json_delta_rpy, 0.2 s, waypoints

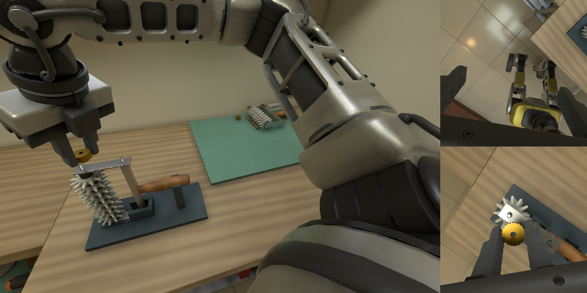R 432 -63 1084, 32 10 -94, 31 -95 0, 26. L 366 234 1300, 0 0 -100, 0 -100 0, 110. Base. Head -46 37. Camera 101 -62 1270, 56 -57 -60, -72 -70 0

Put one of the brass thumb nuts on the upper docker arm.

{"right": {"position": {"x": 0.4, "y": 3.2, "z": -4.5}, "rotation": {"roll": 0.2, "pitch": -0.1, "yaw": 0.3}, "grip": 0.17}, "left": {"position": {"x": -0.4, "y": -0.5, "z": 0.2}}, "base": {"forward": -0.1, "left": 0.0, "turn_left": 0.0}}
